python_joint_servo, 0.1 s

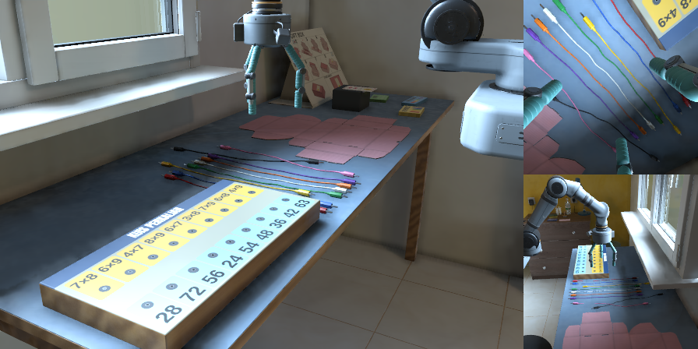R joints 0 -9 29 102 -15 58 -9, 577 57 179, -1 1 -100, -3 100 1, 123. Torso joints 726. Camera 58 1030 430, 45 -82 -35, -88 -48 0
arm.servo_j([0.000, -0.149, 0.498, 1.781, -0.258, 1.020, -0.165])
arm.gripper.move(0.123)
torso.move(0.726)

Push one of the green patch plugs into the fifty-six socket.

arm.servo_j([0.063, -0.190, 0.552, 1.793, -0.170, 1.042, -0.467])
arm.gripper.move(0.083)
